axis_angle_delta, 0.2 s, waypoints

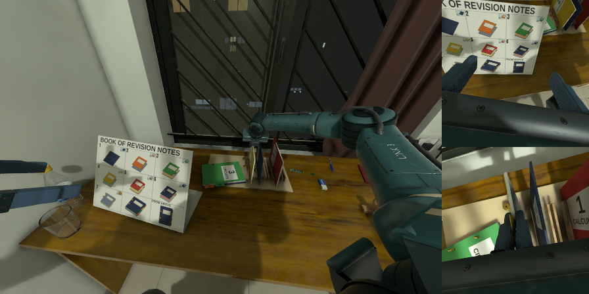R 644 -428 900, 48 -27 -83, -49 -87 0, 5. L 403 175 1113, 54 -56 -63, -75 -67 -5, 110. Base. Camera 112 -34 1306, 77 -32 -55, -38 -93 0

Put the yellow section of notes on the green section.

right position: 0.0 0.0 3.0; gripper: 0.1
left position: 0.0 0.0 0.0
